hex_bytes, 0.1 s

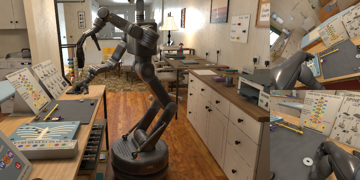R -414 489 1603, 6 88 -46, -99 0 -13, 25, tips 16 19 106, 16 75 107, 6 44 74, -10 40 66, -21 39 60. L -276 126 1358, 2 100 -3, 96 -1 29, 96, tips 15 12 123, 21 -106 124, 4 -106 125, -13 -107 122, -28 -104 102. Base. Camera 1297, 0 27 96, 100 2 0

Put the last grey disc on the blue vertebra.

8037FE810800800800BB7800800800800800800800800800800800800800800800800800800800800800000800800800800800800800800800800800800800800800800800800
